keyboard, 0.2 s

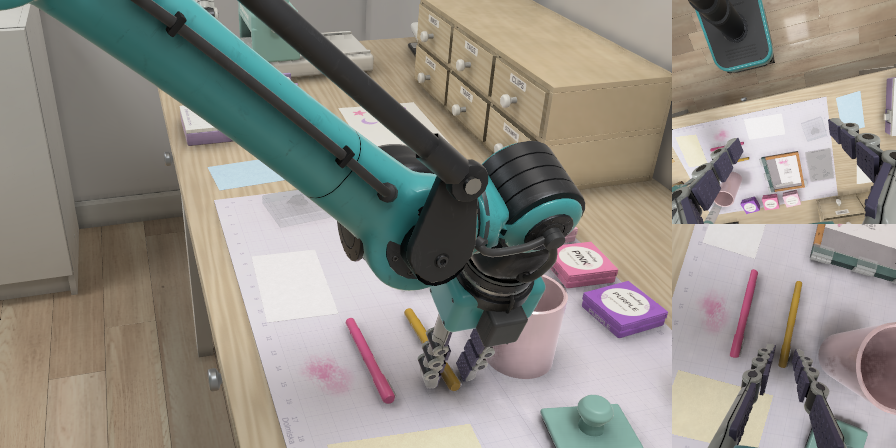R 122 513 591, -10 94 33, 96 0 28, 28. L -147 286 831, 0 100 0, -27 0 96, 116. Camera 1340, 1 51 86, 100 -1 0

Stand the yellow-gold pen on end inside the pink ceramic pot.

R> f1 x10
